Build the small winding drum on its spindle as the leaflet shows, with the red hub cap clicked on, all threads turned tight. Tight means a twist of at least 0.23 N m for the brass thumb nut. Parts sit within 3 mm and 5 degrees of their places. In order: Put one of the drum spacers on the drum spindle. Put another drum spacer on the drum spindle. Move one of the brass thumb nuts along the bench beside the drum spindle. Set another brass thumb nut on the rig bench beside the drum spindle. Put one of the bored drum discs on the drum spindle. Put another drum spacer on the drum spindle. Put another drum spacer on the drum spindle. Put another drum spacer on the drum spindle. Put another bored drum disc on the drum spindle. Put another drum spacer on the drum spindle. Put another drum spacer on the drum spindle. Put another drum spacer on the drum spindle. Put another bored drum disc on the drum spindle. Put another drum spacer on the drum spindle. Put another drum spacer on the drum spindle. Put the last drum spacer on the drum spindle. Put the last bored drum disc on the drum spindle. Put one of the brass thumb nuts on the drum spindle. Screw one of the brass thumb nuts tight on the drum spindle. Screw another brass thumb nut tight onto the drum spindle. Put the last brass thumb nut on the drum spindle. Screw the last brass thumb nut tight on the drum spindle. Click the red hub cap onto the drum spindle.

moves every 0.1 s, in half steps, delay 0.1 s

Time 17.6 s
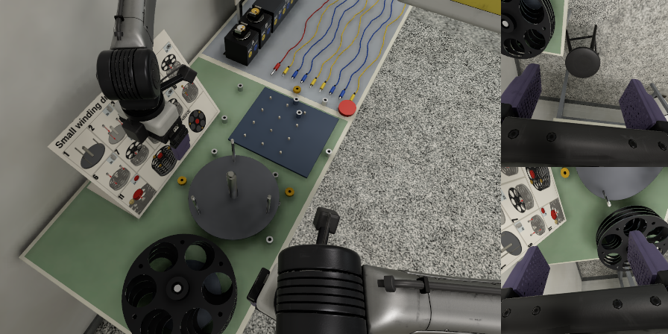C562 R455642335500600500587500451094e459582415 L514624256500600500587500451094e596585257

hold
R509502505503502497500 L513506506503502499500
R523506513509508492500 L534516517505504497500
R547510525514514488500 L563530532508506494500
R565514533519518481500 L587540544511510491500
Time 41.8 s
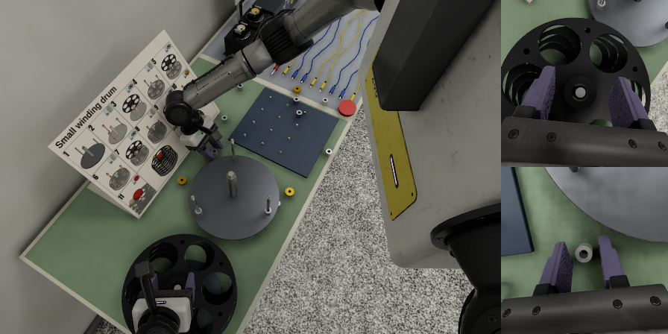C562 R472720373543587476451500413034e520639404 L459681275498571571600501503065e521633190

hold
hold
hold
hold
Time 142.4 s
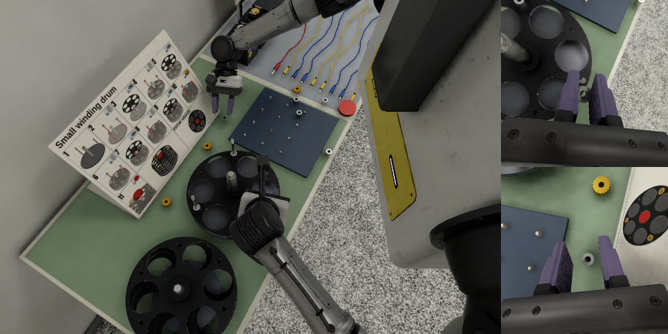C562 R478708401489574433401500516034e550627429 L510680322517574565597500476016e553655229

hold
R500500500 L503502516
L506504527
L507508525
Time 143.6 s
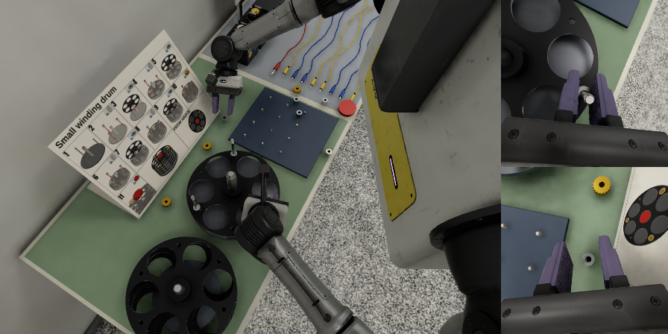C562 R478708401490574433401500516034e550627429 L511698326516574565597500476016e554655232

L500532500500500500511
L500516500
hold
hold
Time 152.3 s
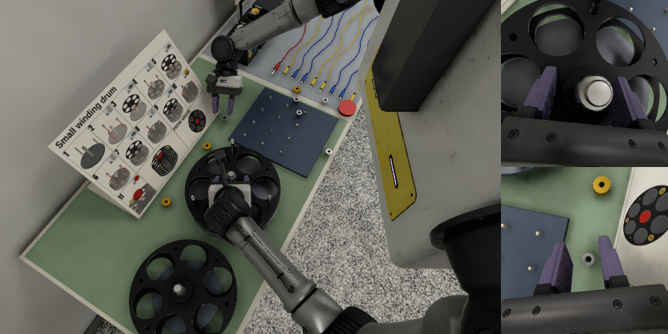C562 R478708401490574433401500516034e550627429 L487698338500571571600500500062e541656244

R501552496 L492444432
R501546496500500500466 L480444410500498500500
R500528500 L461460396500496500500e491490415
L447482387500492500500e484486416
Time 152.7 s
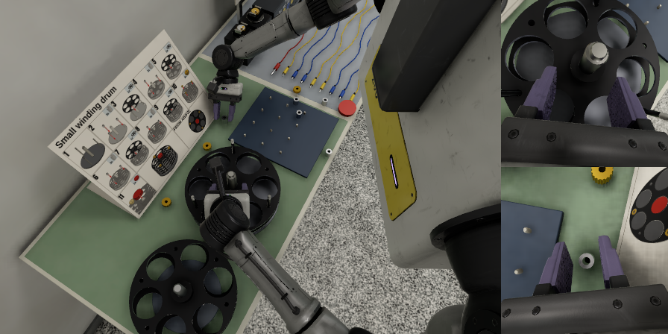C562 R478717401489574433401501516034e546632424 L486688326499571570600500502062e542655234

L440494383500492500500e483482419
L440500385500492500500e485478426
L439506387500492500500e484476430
L439516387500492500500
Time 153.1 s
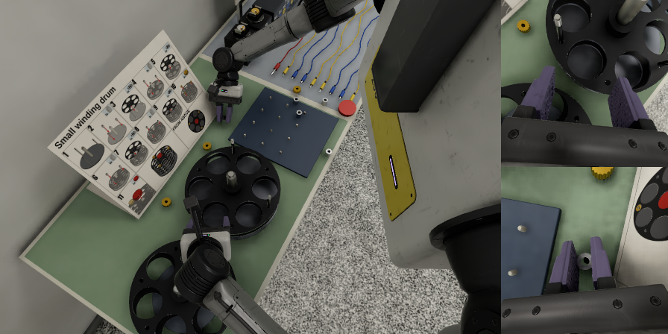C562 R478719401489574434401500516017e546633423 L476685306495571570600500506065e539652218

L443526392500492500500
L449532402500492500500
L462530425500494500500
L476524451500494500500
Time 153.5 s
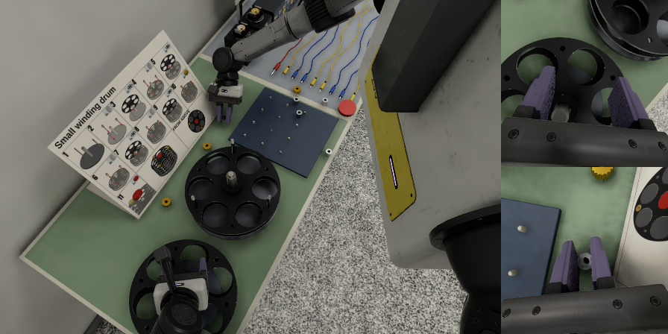C562 R478719401489574434401500516017e546633423 L463690281491571570599500513065e536647207

L488514477
L496506492
hold
L500500500
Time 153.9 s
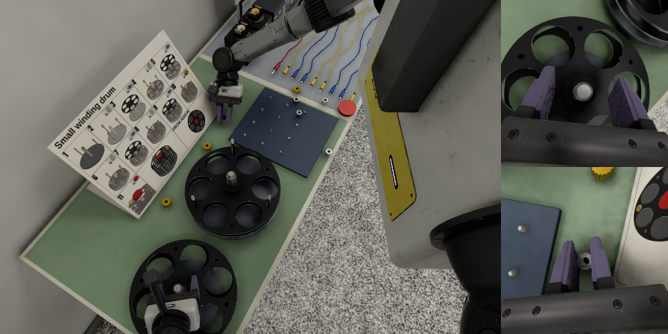C562 R478719401489574434401500516017e546633423 L459693275489571570599500515065e536646205

R500496500
R500478500
R502454494
R508434475500498500500
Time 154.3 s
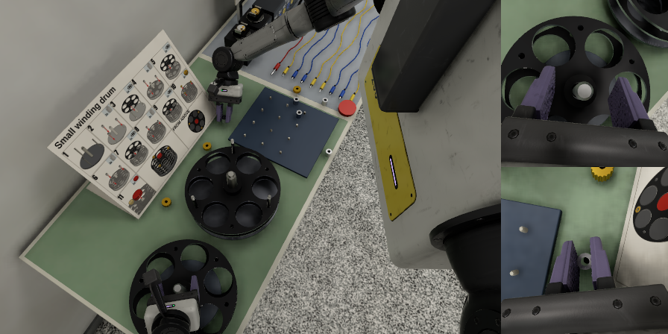C562 R478717401489574434401500516017e547632424 L459693275489571570599500515065e536646205

R512422449500496500500
R517420426500496500500
R521422412500494500500
R523424407498494499500
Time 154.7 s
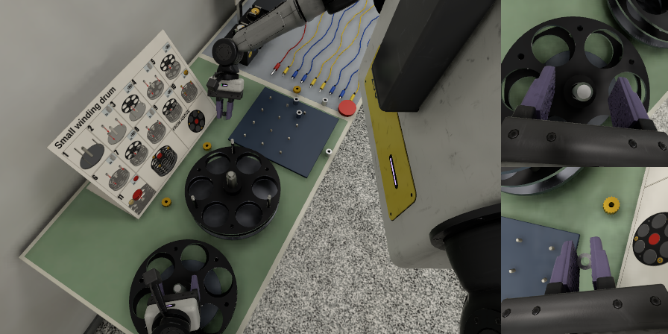C562 R480702392491575434401500514017e553625432 L459693275489571570599500515065e536646205

R522426408498494499500
R520430414498494499500
R518436422498494499500
R515452440
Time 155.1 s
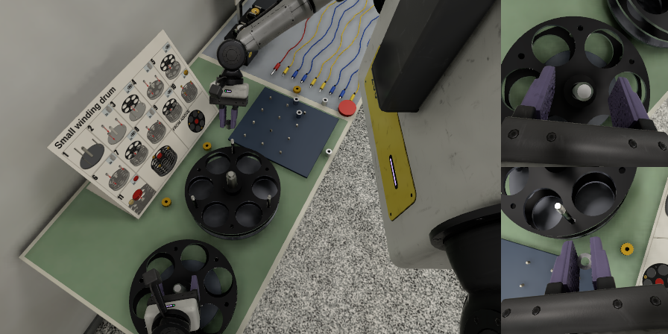C562 R484687374493575434401500510017e556620436 L459693275489571570599500515065e536646205

R511466459500496500500
R506484481
R500494494
hold
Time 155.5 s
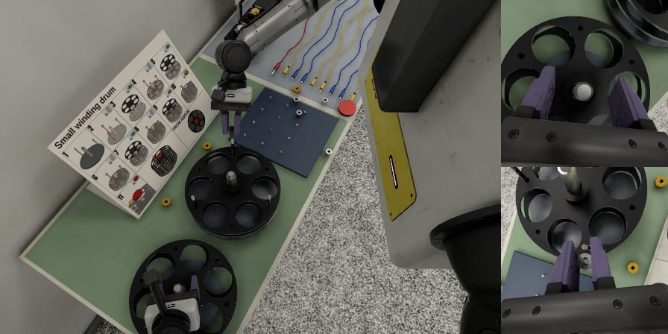C562 R487680364495575434400500508017e555620436 L459693275489571570599500515065e536646205

hold
R502504486
R504508474
R504512474
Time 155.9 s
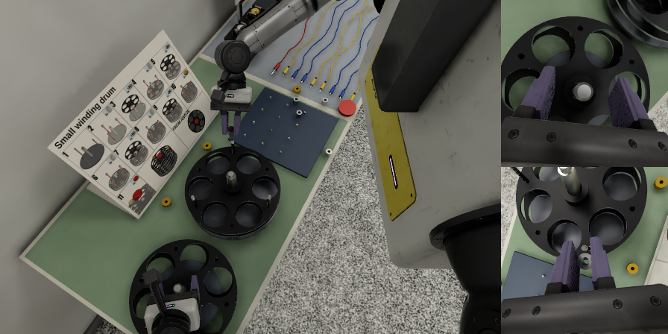C562 R487680364495575433400500507017e555620436 L459693275489571570599500515065e536646205

R500518487
R498530499
R500542500
R503556499
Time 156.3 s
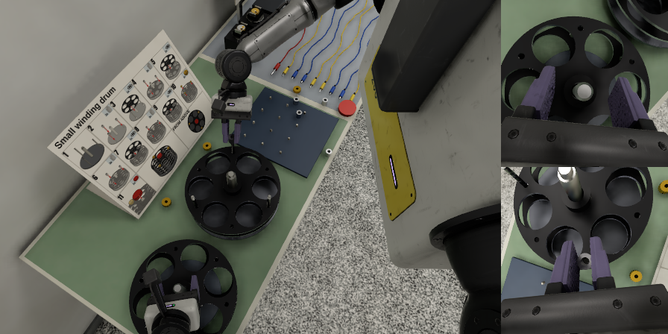C562 R487684360495574433400500507017e555624433 L459693275489571570599500515065e536646205

R500564500
R500554500
R500536500500500500510
R500518500
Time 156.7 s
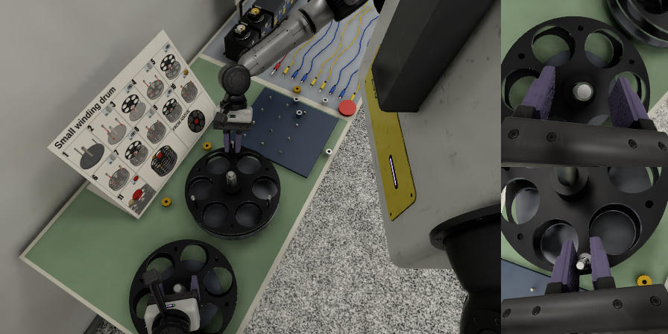C562 R487695360495574433400500507017e555629428 L459693275489571570599500515065e536646205

hold
hold
hold
hold
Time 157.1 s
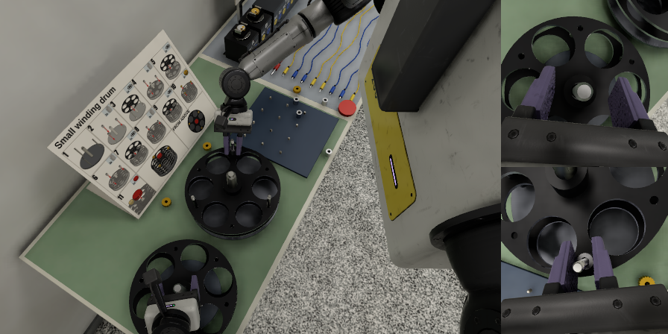C562 R487697360496574433400501507025e555630427 L459693275489571570599500515065e536646205

hold
hold
R503478518
R509458538500498500507
R532460571502484501500
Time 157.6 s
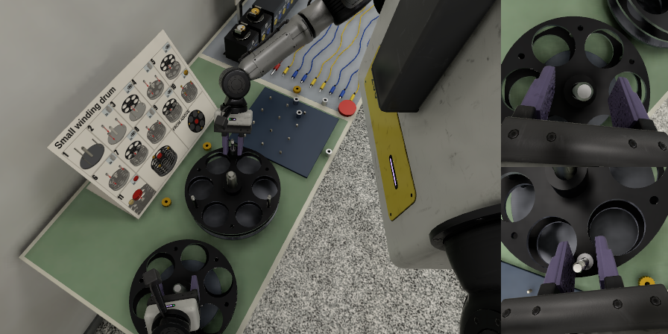C562 R487696361496574433400501507027e555629428 L459693274489571570599500515065e536646205

R560478590500470500500
R582504599500458500500
R593524598498450499500
R598536595498446499500
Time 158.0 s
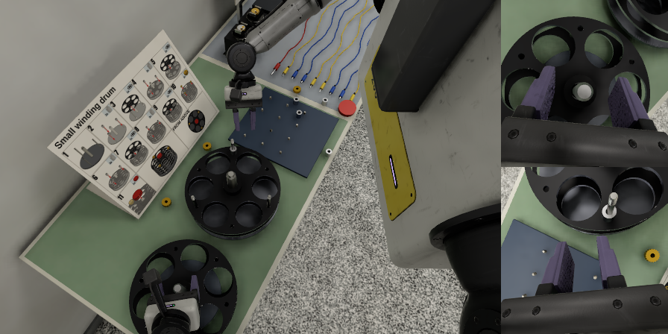C562 R498691377507575434401500489034e558616439 L459693275489571570599500515065e536646205

R600538596500446500500
R601538599500446500500
R599536600500446500500
R596536597500448500500
